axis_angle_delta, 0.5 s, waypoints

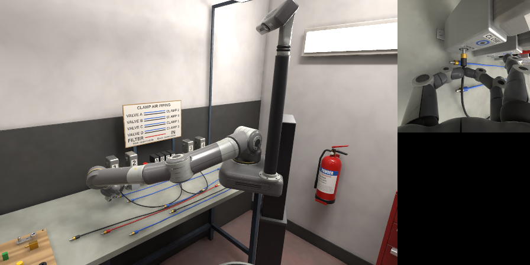R 720 139 52, 15 -73 -67, -45 -66 61, 0, tips 0 -12 159, 30 95 177, 0 9 163, -30 94 177. Base. Camera -35 1106 720, 29 -92 -27, -95 -30 2

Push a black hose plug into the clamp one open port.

position: 1.3 -1.6 0.0; rotation: 0.08 -0.99 0.14 0.1; gripper: 0.0; thumb: 0.0 1.8 -1.2; index: 0.0 -0.1 0.0; middle: 0.0 -3.1 -2.4; ring: 0.0 -0.1 0.0
base: 0.0 0.0 0.1
